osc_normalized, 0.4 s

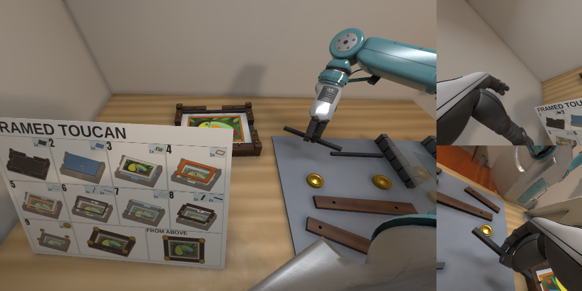R 368 -436 94, -4 0 -100, -45 89 2, 5, tips 15 37 124, 23 57 125, 6 58 124. L 387 190 483, 31 0 -95, -95 0 -31, 96, tips 15 12 123, 21 -106 124, 4 -106 125. Base. Head -28 49. Camera 180 -37 457, 58 -31 -75, -47 -88 0

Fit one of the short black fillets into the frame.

[0.321, 0.183, 0.046, -0.010, 0.048, -0.433, 1.00, 0.000, 0.000, 0.000, 0.000, 0.000, 0.000, 0.000, 0.000, 0.000, 0.000, 0.000, 0.000, 0.000, 0.000, 0.000, -1.00, 0.000, 0.000, 0.000, 0.000, 0.000, 0.000, 0.000, 0.000, 0.000, 0.000, 0.000, 0.000, 0.000, 0.000]
